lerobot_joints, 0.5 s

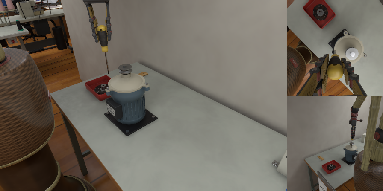R joints 6 -6 33 111 1 41 -70, 456 -38 397, 0 1 -100, 90 -44 0, 31. Torso joints 384. Base. Camera 278 -806 623, 33 76 -55, 90 -43 -5
{"j1.pos": 5.6, "j2.pos": -6.0, "j3.pos": 33.2, "j4.pos": 111.0, "j5.pos": 0.9, "j6.pos": 41.5, "j7.pos": -70.2, "grip.pos": 23, "t1.pos": 383.8, "forward.pos": 0.0, "left.pos": 0.0, "turn_left.pos": 0.0}

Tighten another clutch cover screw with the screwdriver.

{"j1.pos": 12.3, "j2.pos": -7.7, "j3.pos": 33.6, "j4.pos": 113.1, "j5.pos": 0.2, "j6.pos": 41.2, "j7.pos": -138.9, "grip.pos": 0, "t1.pos": 383.9, "forward.pos": 0.0, "left.pos": 0.0, "turn_left.pos": 0.0}
